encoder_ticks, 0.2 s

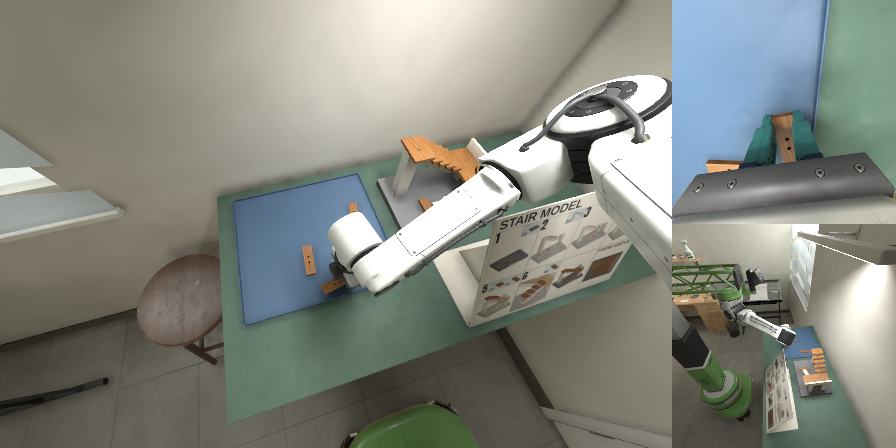R joints 37 81 -135 126 52 -62 3, 668 92 22, 0 0 -100, -99 -15 0, 24. Torso joints 566. Base. Head -17 60. Camera 506 176 610, 48 -15 -87, -29 -96 0
2475,2971,508,3481,2640,1348,2086,24,566,0,0,2048,1853,2732

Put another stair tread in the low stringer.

2510,3001,535,3489,2682,1349,2090,16,566,0,0,2048,1853,2732
